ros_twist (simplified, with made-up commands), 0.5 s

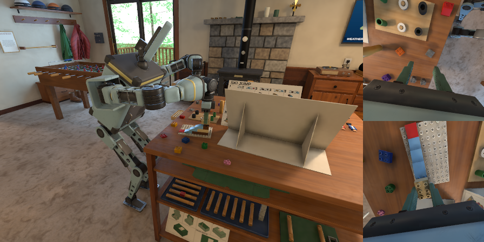R 578 -53 97, 0 1 -100, -18 98 1, 30. L 397 287 147, 0 0 -100, -100 -1 0, 50. Base. Camera 829 -972 540, -36 83 -43, 92 40 0

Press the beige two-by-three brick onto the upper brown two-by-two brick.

right_twist: {linear: {x: -0.007, y: -0.003, z: -0.007}, angular: {x: 0.00, y: 0.00, z: -0.02}}
right_gripper: {position: 0.000}
left_twist: {linear: {x: -0.001, y: 0.003, z: 0.001}, angular: {x: -0.01, y: 0.00, z: 0.01}}
left_gripper: {position: 0.050}
cmd_vel: {linear: {x: 0.000, y: 0.000}, angular: {z: 0.000}}
